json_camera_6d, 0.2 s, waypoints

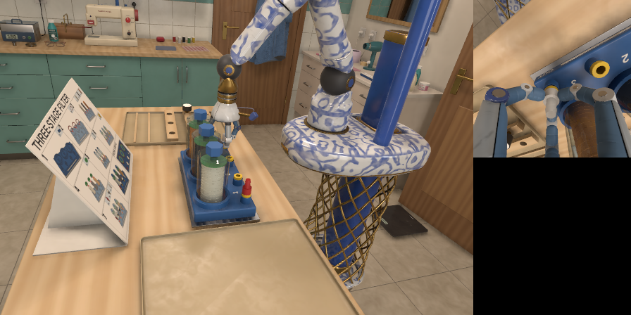R -44 -46 1054, -9 87 49, -71 29 -64, 21, tips 0 -20 132, 16 9 133, -15 8 133. Base. Camera 552, 9 -87 -49
{"arm": {"position": [-0.044, -0.046, 1.054], "rotation": [0.699, 0.405, -0.589, -0.709, 0.290, -0.643], "gripper": 0.021, "thumb": [0.000, -0.020, 0.132], "index": [0.016, 0.009, 0.133], "middle": [-0.015, 0.008, 0.133]}, "base": [0.000, 0.000, 0.000]}

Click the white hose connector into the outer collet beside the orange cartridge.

{"arm": {"position": [-0.043, -0.057, 1.048], "rotation": [0.699, 0.405, -0.589, -0.709, 0.291, -0.642], "gripper": 0.024, "thumb": [0.000, -0.022, 0.131], "index": [0.018, 0.010, 0.132], "middle": [-0.017, 0.009, 0.132]}, "base": [0.000, 0.000, 0.000]}
